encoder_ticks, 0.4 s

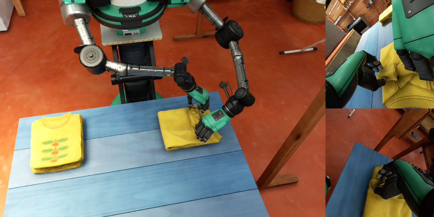R joints 70 -6 -85 72 62 -59 2, 405 230 54, -5 -12 -99, 25 96 -13, 23, tips 15 28 124, 21 66 125, 4 66 125, -13 66 121, -28 68 110. L joints 47 44 -40 71 102 -68 -74, 552 224 55, 6 -21 -98, -25 94 -21, 24, tips 15 -27 124, 21 -67 125, 4 -66 125, -13 -67 122, -28 -69 109. Torso joints 253. Base. Camera 1113 -51 988, -60 11 -79, 18 98 1
2841,1984,1079,2864,2755,1378,2068,23,15,28,124,21,66,125,4,66,125,-13,66,121,-28,68,110,2578,2549,1591,2851,3208,1273,1211,24,15,-27,124,21,-67,125,4,-66,125,-13,-67,122,-28,-69,109,253,0,0,2048

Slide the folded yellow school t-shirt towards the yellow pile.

2856,2037,1074,2938,2765,1398,2092,31,15,24,124,21,70,125,4,70,125,-13,71,121,-28,73,110,2619,2554,1554,2888,3145,1258,1296,32,15,-23,124,21,-70,125,4,-70,125,-13,-71,122,-28,-73,109,253,0,0,2048
